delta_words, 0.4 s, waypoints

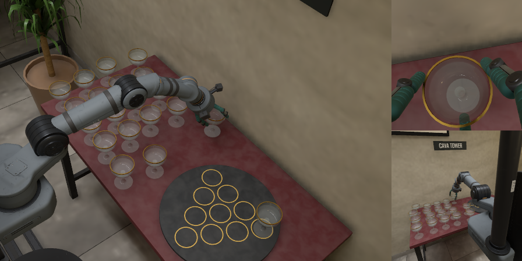R 180 1306 1255, 43 82 38, 88 -29 -37, 90. Base. Camera 1416, 6 75 66, 100 -8 0

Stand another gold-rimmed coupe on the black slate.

R right 16 up 46 near 51 ccw 1 close 13 B500500500
